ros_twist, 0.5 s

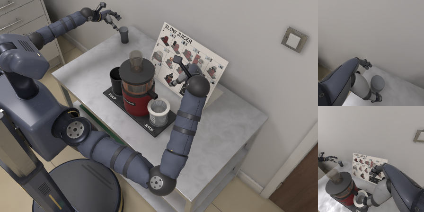R 453 -366 421, 0 65 -76, 100 0 0, 69, tips 15 5 124, 24 89 125, 6 89 125, -10 40 66, -21 39 60. L 795 303 138, 40 -53 -74, -80 -60 1, 87, tips 15 4 124, 24 -97 126, 6 -97 125, -10 -40 66, -22 -39 59. Base. Camera -186 -764 1245, 47 36 -80, 62 -79 1

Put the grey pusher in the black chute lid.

right_twist: {linear: {x: 0.000, y: 0.000, z: 0.000}, angular: {x: 0.00, y: 0.00, z: 0.00}}
right_gripper: {position: 0.068}
right_thumb: {thumb_x: 0.000, thumb_y: 0.000, thumb_z: 0.000}
right_index: {index_x: 0.000, index_y: 0.000, index_z: 0.000}
right_middle: {middle_x: 0.000, middle_y: 0.000, middle_z: 0.000}
right_ring: {ring_x: 0.000, ring_y: 0.000, ring_z: 0.000}
right_little: {little_x: 0.000, little_y: 0.000, little_z: 0.000}
left_twist: {linear: {x: 0.023, y: -0.030, z: -0.066}, angular: {x: 0.00, y: 0.00, z: 0.00}}
left_gripper: {position: 0.071}
left_thumb: {thumb_x: 0.000, thumb_y: -0.017, thumb_z: -0.001}
left_index: {index_x: -0.001, index_y: 0.013, index_z: 0.000}
left_middle: {middle_x: 0.000, middle_y: 0.018, middle_z: 0.000}
left_ring: {ring_x: 0.000, ring_y: 0.000, ring_z: 0.000}
left_little: {little_x: 0.000, little_y: 0.000, little_z: 0.000}
cmd_vel: {linear: {x: 0.000, y: 0.000}, angular: {z: 0.000}}
